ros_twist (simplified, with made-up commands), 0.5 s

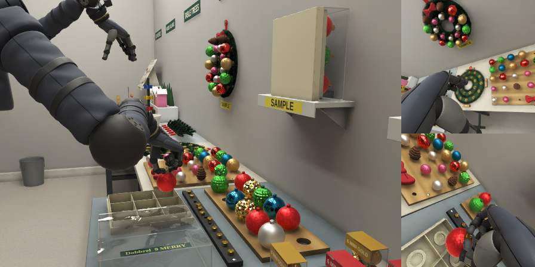R 480 -199 85, 4 0 -100, 100 -9 4, 2, tips 17 33 106, 18 58 108, 7 43 68, -10 41 61, -22 41 55. L 559 170 427, 0 0 -100, -100 0 0, 96, tips 15 12 123, 21 -106 124, 4 -106 125, -13 -107 122, -28 -104 102. Base. Camera -111 -965 377, 68 72 -18, 73 -69 0

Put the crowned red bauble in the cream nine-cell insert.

right_twist: {linear: {x: -0.168, y: 0.130, z: -0.003}, angular: {x: -0.02, y: -0.04, z: 0.05}}
right_gripper: {position: 0.000}
right_thumb: {thumb_x: 0.000, thumb_y: 0.000, thumb_z: 0.000}
right_index: {index_x: 0.000, index_y: 0.000, index_z: 0.000}
right_middle: {middle_x: 0.000, middle_y: 0.000, middle_z: 0.000}
right_ring: {ring_x: 0.000, ring_y: 0.000, ring_z: 0.000}
right_little: {little_x: 0.000, little_y: 0.000, little_z: 0.000}
left_twist: {linear: {x: 0.000, y: 0.000, z: 0.000}, angular: {x: 0.00, y: 0.00, z: 0.00}}
left_gripper: {position: 0.096}
left_thumb: {thumb_x: 0.000, thumb_y: 0.000, thumb_z: 0.000}
left_index: {index_x: 0.000, index_y: 0.000, index_z: 0.000}
left_middle: {middle_x: 0.000, middle_y: 0.000, middle_z: 0.000}
left_ring: {ring_x: 0.000, ring_y: 0.000, ring_z: 0.000}
left_little: {little_x: 0.000, little_y: 0.000, little_z: 0.000}
cmd_vel: {linear: {x: 0.000, y: 0.000}, angular: {z: 0.000}}
